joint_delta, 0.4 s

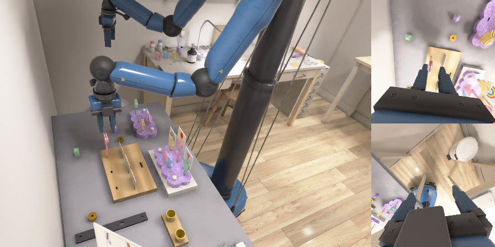R joints 19 24 90 0 -114 -11, 539 -374 249, 0 0 -100, -14 -99 0, 94. L joints -1 15 87 0 -102 106, 529 204 162, 0 0 -100, -97 -26 0, 28. Torso joints 831. Base. Camera 464 910 742, -23 -76 -61, -97 18 14

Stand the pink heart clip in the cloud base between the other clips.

L514505424497573485500 B500500500
